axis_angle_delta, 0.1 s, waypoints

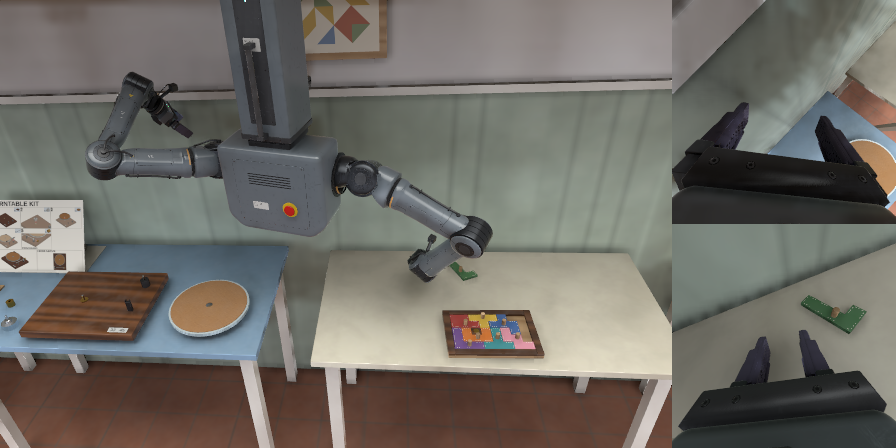R 340 -383 91, 79 0 -61, 1 -100 0, 42. L 241 522 600, 61 -19 -77, -60 -75 -29, 94. Base. Camera -1246 -687 1333, 77 33 -55, 35 -93 -6

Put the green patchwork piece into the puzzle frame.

right position: 2.3 -3.4 0.1; rotation: 0.00 0.04 1.00 12.9
left position: 0.0 0.0 0.0; rotation: -0.69 -0.67 -0.28 0.2
base: 0.0 0.0 0.0
